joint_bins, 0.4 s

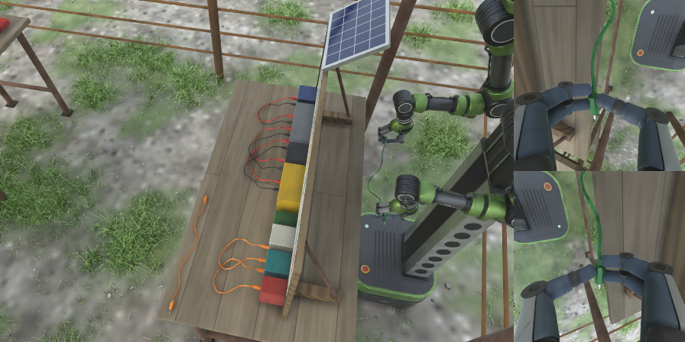R joints -7 -33 123 6 -111 8, 256 -186 978, 33 6 -94, 95 -3 32, 6, tips 0 -12 127, 12 10 130, -12 11 130. L joints -5 -33 124 5 -111 6, 255 195 979, 33 -4 -94, -94 -3 -33, 6, tips 0 5 126, 12 -18 130, -12 -19 130. Torso joints 838. Base. Camera 619 921 2248, 11 -55 -83, -98 -20 0

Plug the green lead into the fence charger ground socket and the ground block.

129 124 131 126 131 126 0 128 128 128 128 128 128 128 128 128 122 126 130 129 129 133 0 128 128 128 128 128 128 128 128 128 128 128 128 128
